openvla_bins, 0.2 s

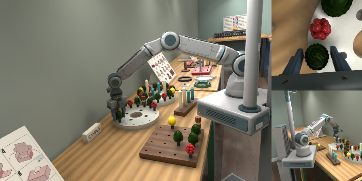R -96 153 1174, 8 92 38, 77 -30 57, 54. Base. Camera 559, -12 -94 -31

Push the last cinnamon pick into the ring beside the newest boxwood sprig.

127 117 124 128 128 128 124 128 128 128
